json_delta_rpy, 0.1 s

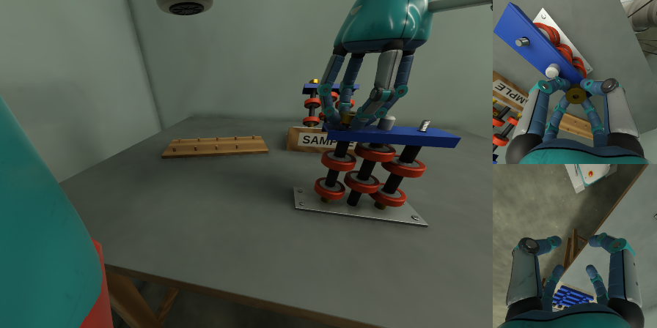R 356 -285 218, 0 0 -100, 94 33 0, 57, tips 0 -35 123, 35 0 123, 0 35 123, -35 0 123. L 408 118 157, 0 1 -100, -80 -60 0, 24, tips 0 20 122, 18 0 123, 0 -17 122, -19 0 123. Base. Head 44 30. Camera 142 63 214, 62 60 -50, 69 -72 0

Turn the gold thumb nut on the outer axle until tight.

{"left": {"rotation": {"roll": -0.2, "pitch": 0.2, "yaw": -12.0}, "grip": 0.07}}
